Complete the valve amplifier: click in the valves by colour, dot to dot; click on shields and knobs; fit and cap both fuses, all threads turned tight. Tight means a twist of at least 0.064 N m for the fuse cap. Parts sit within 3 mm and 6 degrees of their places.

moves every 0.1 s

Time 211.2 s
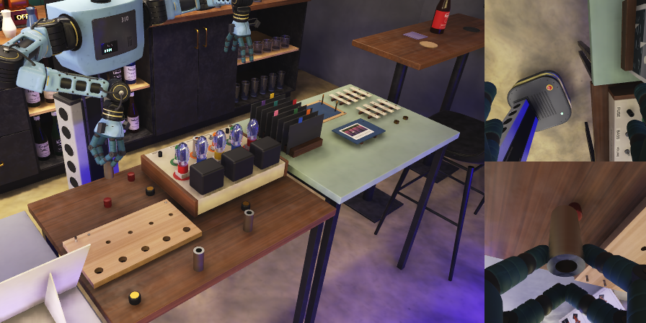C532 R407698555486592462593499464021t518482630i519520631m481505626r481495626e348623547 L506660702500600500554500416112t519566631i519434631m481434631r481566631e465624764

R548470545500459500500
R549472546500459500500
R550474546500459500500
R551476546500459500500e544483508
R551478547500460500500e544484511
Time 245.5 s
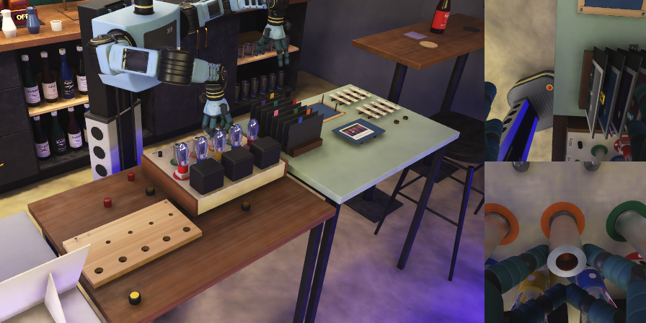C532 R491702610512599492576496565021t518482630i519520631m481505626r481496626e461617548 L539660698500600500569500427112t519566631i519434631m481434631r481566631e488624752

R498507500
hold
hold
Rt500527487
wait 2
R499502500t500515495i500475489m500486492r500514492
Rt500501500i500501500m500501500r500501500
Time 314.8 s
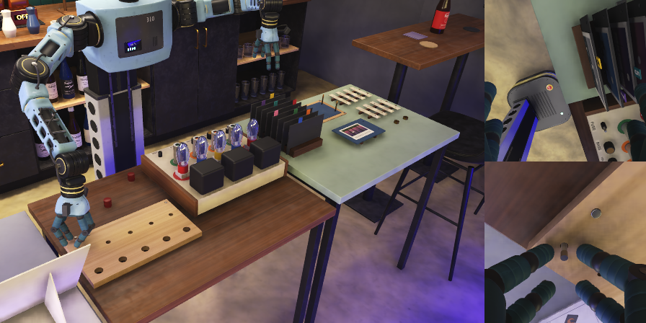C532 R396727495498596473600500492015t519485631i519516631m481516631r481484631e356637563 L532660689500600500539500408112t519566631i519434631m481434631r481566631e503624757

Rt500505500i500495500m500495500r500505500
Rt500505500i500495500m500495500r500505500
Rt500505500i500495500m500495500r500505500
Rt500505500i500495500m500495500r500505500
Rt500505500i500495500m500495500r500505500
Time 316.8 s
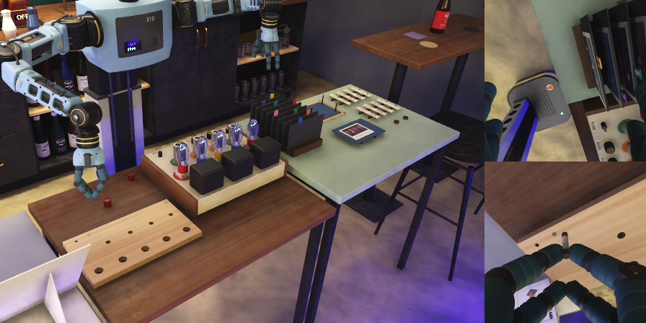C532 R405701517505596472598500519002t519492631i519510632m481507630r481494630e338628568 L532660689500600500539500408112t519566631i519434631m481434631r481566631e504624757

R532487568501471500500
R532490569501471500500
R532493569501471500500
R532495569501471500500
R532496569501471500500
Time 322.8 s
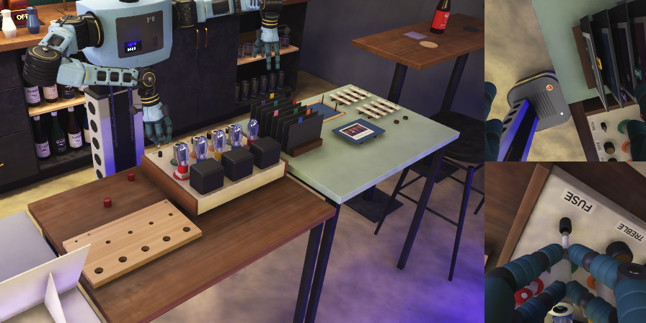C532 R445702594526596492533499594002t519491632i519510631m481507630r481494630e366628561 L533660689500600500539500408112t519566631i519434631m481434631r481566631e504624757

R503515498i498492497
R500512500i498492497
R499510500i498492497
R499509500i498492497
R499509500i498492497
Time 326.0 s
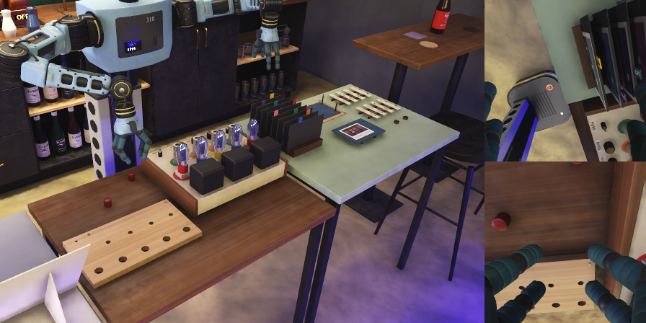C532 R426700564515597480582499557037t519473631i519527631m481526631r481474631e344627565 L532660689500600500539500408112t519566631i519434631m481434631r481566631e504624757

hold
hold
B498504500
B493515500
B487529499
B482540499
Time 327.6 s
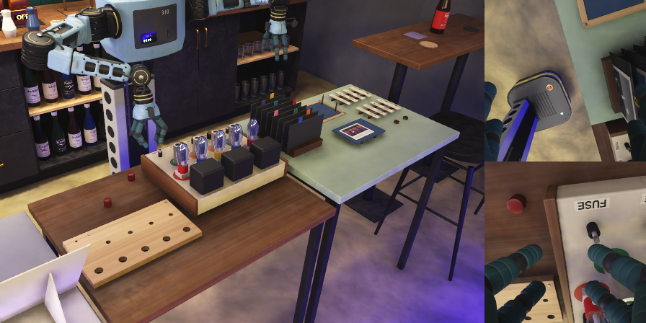C532 R435700590515597480582499557037t519473631i519527631m481526631r481474631e353627593 L542660715500600500538500408112t519566631i519434631m481434631r481566631e514624783

hold
hold
hold
hold
hold
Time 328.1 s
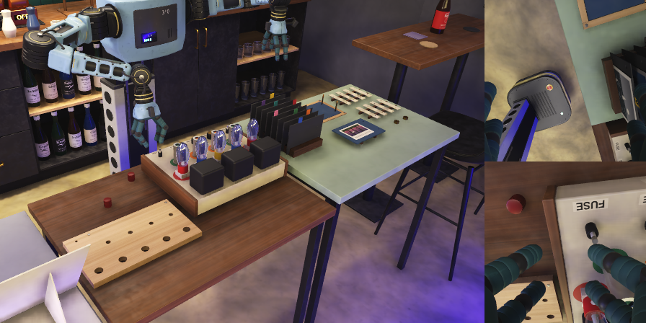C532 R435700590515597480583499556037t519473631i519527631m481526631r481474631e353627593 L542660715500600500538500408112t519566631i519434631m481434631r481566631e514624783

R494495493500501500500
R487493483500504500500
R477497469500513500500
R469505458500523500500
R464516450501531501500
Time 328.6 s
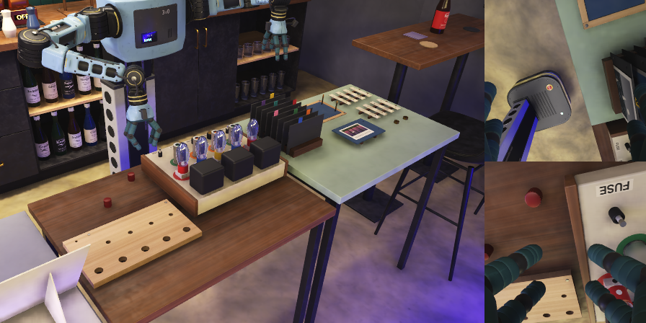C532 R431699583513597479587499549037t519473631i519527631m481526631r481474631e348627595 L543660715500600500538500408112t519566631i519434631m481434631r481566631e514624783

R463524447501536501500
R463530447501538501500
R463534448500539501500
R464537450500538501500e513507494
R466536452500536500500e516506493
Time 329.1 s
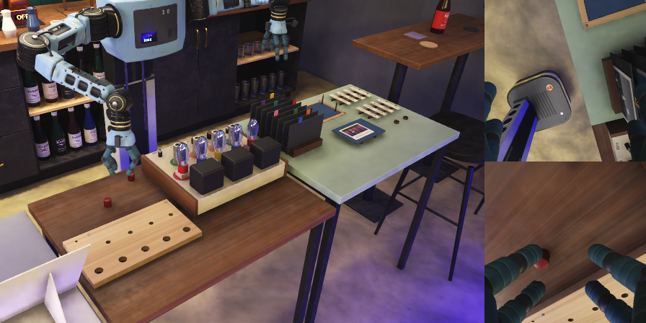C532 R415712558498597478600500493037t519473631i519527631m481526631r481474631e348630595 L542660715500600500538500408112t519566631i519434631m481434631r481566631e514624783

R470531459500528500500
R476524468499519500500
R485514480
R493506491499504500500
hold
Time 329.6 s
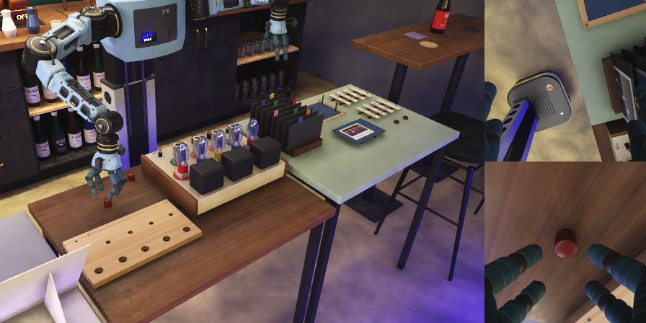C532 R406722545492597479594500466037t519473631i519527631m481526631r481474631e353632593 L542660715500600500538500408112t519566631i519434631m481434631r481566631e514624783

hold
hold
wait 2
R498502497
R497505494
R496510492
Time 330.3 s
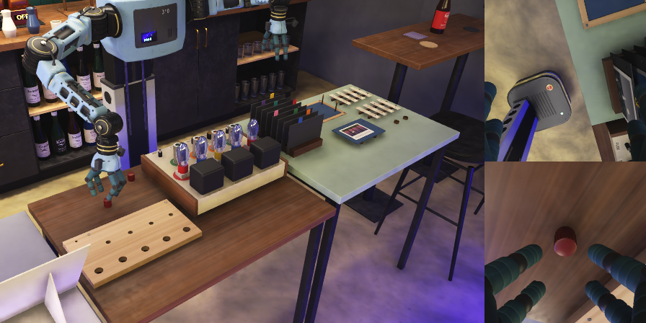C532 R406722544492597479594500466037t519473631i519527631m481526631r481474631e353633593 L542660715500600500538500408112t519566631i519434631m481434631r481566631e514624783

R497514493
R497514496
R499512498
R499508500
hold
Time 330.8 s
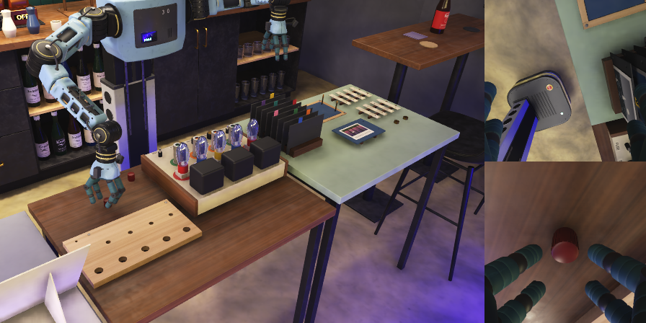C532 R405728542492597479594500466037t519473631i519527631m481526631r481474631e356635592 L542660715500600500538500408112t519566631i519434631m481434631r481566631e514624783

hold
hold
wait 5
Rt500511500i500489500m500489500r500511500
R499500501
Rt500511500i500489500m500489500r500512500
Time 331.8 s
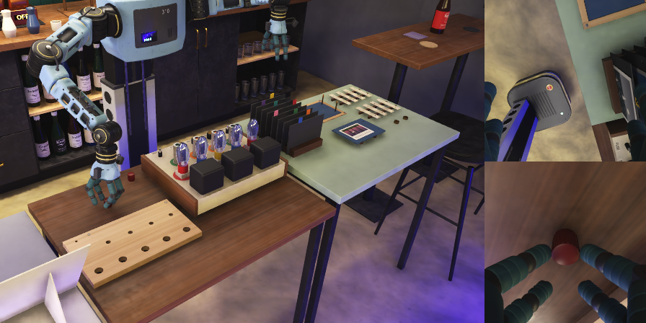C532 R405728542492597479594500466023t519481631i519520631m481519631r481480631e356635592 L542660715500600500538500408112t519566631i519434631m481434631r481566631e514624783

R499501501t500502500i500497500m500498500r500502500
R499500501t500504498i500493497m500494497r500506497
R500498502500499500500t500508497i500485494m500488495r500512495
R503489505500497500500t500511495i500481492m500484493r500516493
R507478511500494500500m500488495
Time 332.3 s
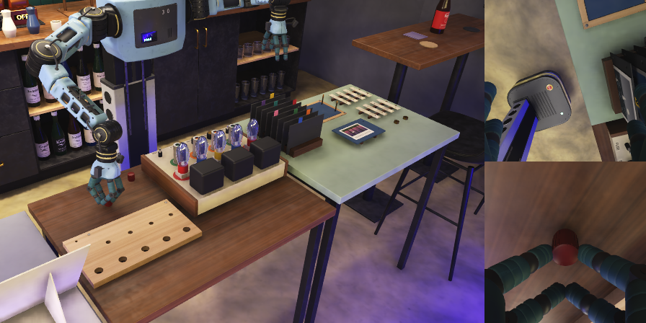C532 R405728542493597479595500467017t519483630i519517630m481507627r481493627e356635592 L542660715500600500538500408112t519566631i519434631m481434631r481566631e514624783

R514465520500484500500t500513495i500481492m500491496r500509496
R519458529500472500500
R524457535500463500500t500512496
R526461538500458500500
R528466540500455500500
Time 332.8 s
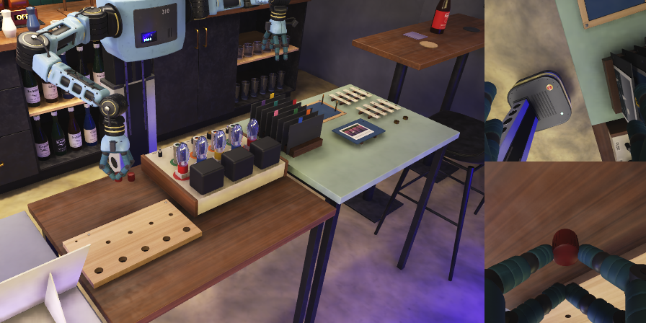C532 R415710556503597477599500513017t519484630i519517630m481506627r481494627e347630595 L542660715500600500538500408112t519566631i519434631m481434631r481566631e514624783

R529470541501454500500
R531473543501454500500
R532476544501454500500e500494499
R532480545500454500500e505494496
R533483546500454500500e510494494
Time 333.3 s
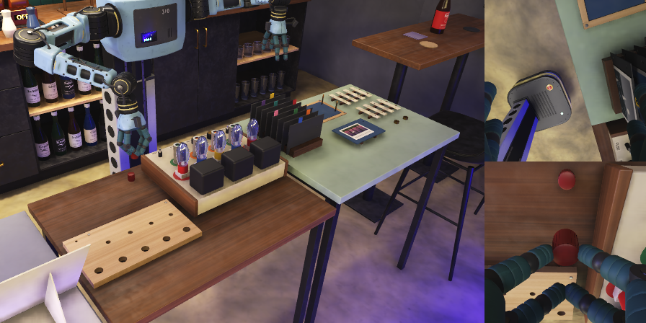C532 R428700574516597484570500572017t519484630i519517630m481506627r481494627e345628596 L542660715500600500538500408112t519566631i519434631m481434631r481566631e514624783

R534486548500454500500
R535489548501456500500
R533493544501465500500
R527497538501476500500
R517500525501487499500
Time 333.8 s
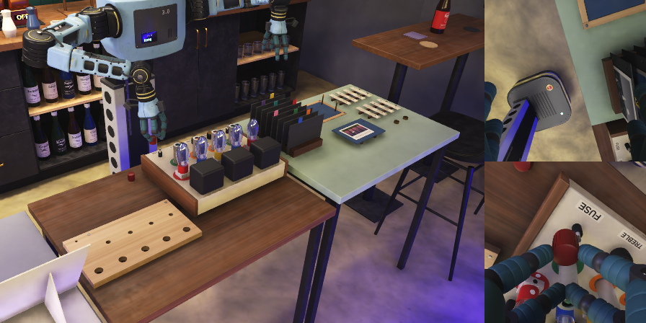C532 R441697593521598494524500597017t519484630i519517630m481506627r481494627e353626593 L543660715500600500538500408112t519566631i519434631m481434631r481566631e514624783

R508500513500494499500
hold
hold
hold
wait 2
R506507499
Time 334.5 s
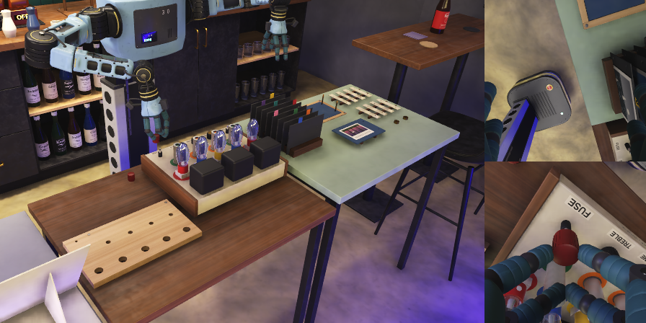C532 R442697595522597495521500598017t519484630i519517630m481506627r481494627e355627592 L543660715500600500538500408112t519566631i519434631m481434631r481566631e514624783

R512514498
R511518498
R506518499
R501517500
R499515500500500500500
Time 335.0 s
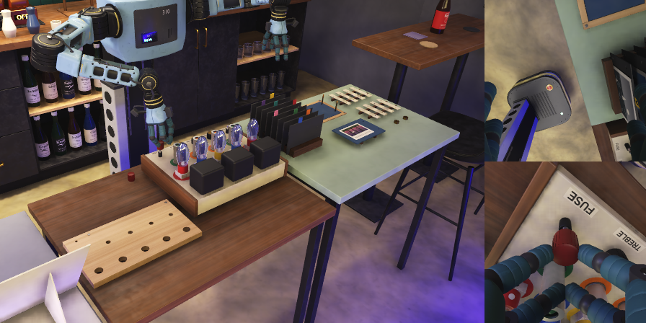C532 R446703595522597495521500598017t519484630i519517630m481506627r481494627e360629591 L543660715500600500538500408112t519566631i519434631m481434631r481566631e514624783

R499513500
R499511500e504501499
R499508500e505500499
hold
hold
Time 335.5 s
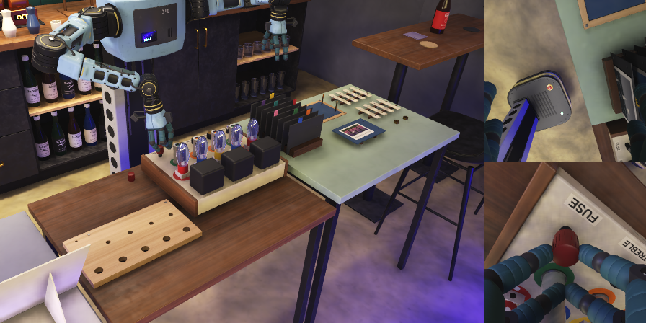C532 R445708595522597495521500598017t519484630i519517630m481506627r481494627e361629590 L542660715500600500538500408112t519566631i519434631m481434631r481566631e514624783

hold
hold
R499501499500513500500
R498501497500528500500
R497501496500547500500
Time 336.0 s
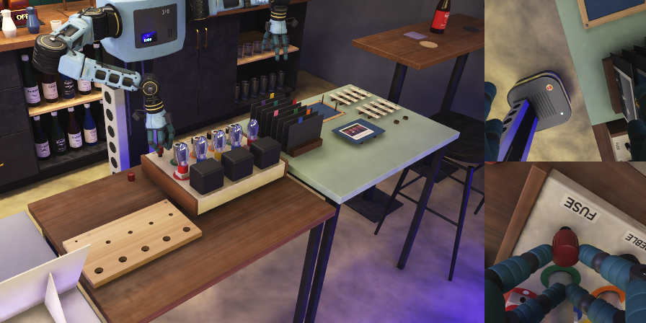C532 R445708594520598491539500592016t519484630i519517630m481506627r481494627e362630590 L542660715500600500538500408112t519566631i519434631m481434631r481566631e514624783

R495501495500561500500
R493501495499570500500e517504497
R492501496499573500500e518502496
R491501498499574500500
R491501499499574500500
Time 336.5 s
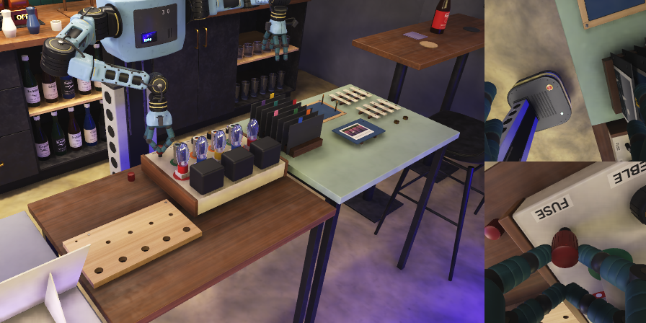C532 R442708592503598479599501516016t519484630i519516630m481506627r481494627e368631589 L542660715500600500538500408112t519566631i519434631m481434631r481566631e514624783

R491500502499575500500
R491500503499575500500e519507499
R492500505499575500500e515505499
R493501507500574500500e514507500
R495501508500574500500e509506500
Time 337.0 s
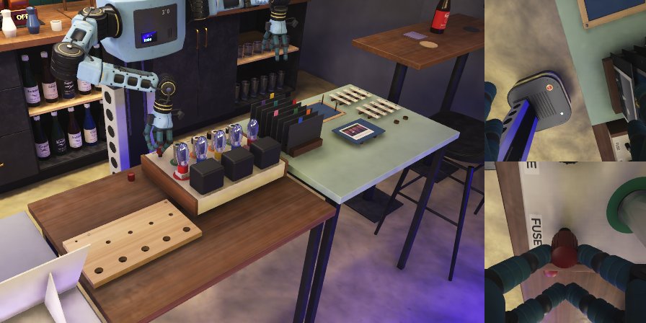C532 R438708593482598487560501420016t519483630i519516630m481506627r481494627e375634589 L542660715500600500538500408112t519566631i519434631m481434631r481566631e514624783

R496500509500574500500
R498500510500575501500
R500500510500575501500
R502500509500575501500
R504500509500573500500e491502501
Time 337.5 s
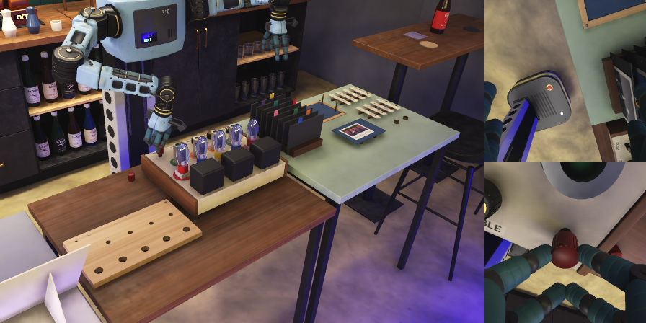C532 R438708597480597510457500410016t519484630i519516630m481506627r481494627e375637590 L542660715500600500538500408112t519566631i519434631m481434631r481566631e514624783

R505500507500564500500
R505500505501551500500
R503500503501532500500
hold
hold
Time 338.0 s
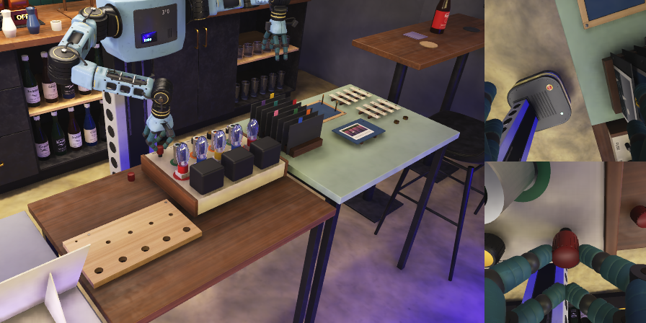C532 R439708599488597519415500447016t519484630i519517630m481506627r481494627e371637590 L542660715500600500538500408112t519566631i519434631m481434631r481566631e514624783

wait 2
Rt500509496i500486495m500494497r500506497
R499501501t500503499i500495499m500498499r500502499
R499499501t500499500i500501500m500501500r500499500
R498497501500498500500t500497500i500503500m500503500r500497500
R498494499501487501500t500495500i500504500m500505500r500495500
R497491498502473502500t500494500i500506500m500511502r500489502
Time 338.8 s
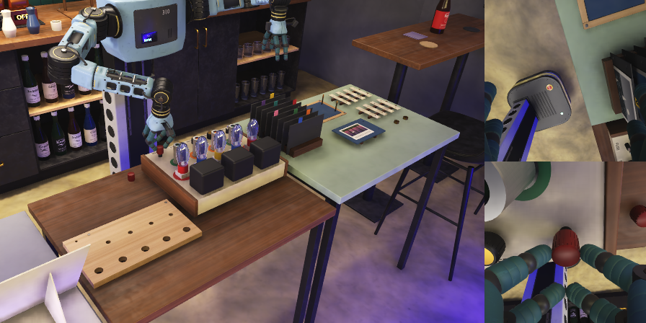C532 R439708599488597519416500446022t519482630i519520631m481508627r481492627e371637590 L543660715500600500538500408112t519566631i519434631m481434631r481566631e514624783

R496489496503456504500i500504500m500512503r500488503
R496490494503442505500t500498501i500501500m500510503r500490503
R496493493502434504500m500507502r500493502e521493498
R497496493501430502500e514493499
R498498493501429501500e509493499
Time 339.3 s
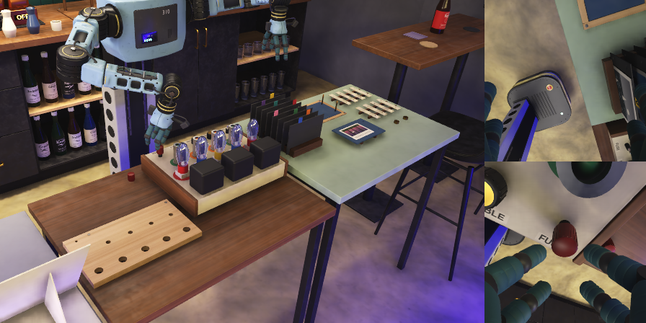C532 R438704597472596507473500404030t519477631i519523631m481521630r481479630e378635589 L543660715500600500538500408112t519566631i519434631m481434631r481566631e514624783

R499499493500429501500e503493499
R501499493500429500500e498492499
R503499493500429500500
R505500494500429500500
R505500495500429500500
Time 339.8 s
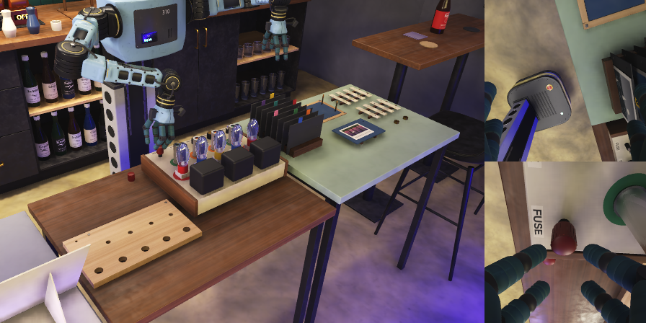C532 R439704593482596478577500437030t519477631i519523631m481522631r481478631e376632589 L543660715500600500538500408112t519566631i519434631m481434631r481566631e514624783

R506500497500429500500e478493501
R506499499500429500500e475492502
R507499501500429500500e473492503
R507499502500429500500e472493504
R506500504500429499500e472495506
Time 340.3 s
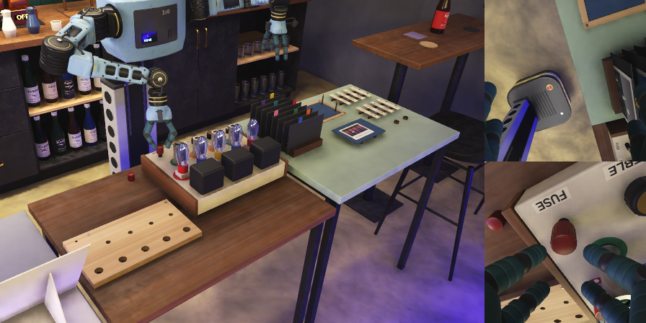C532 R443704592510596473594500535030t519477631i519523631m481522631r481478631e366629589 L543660715500600500538500408112t519566631i519434631m481434631r481566631e514624783

R505500505500429499500e474495506
R504499506500429499500
R503499507499428499500
R502500507499428499500
R500501508499428500500
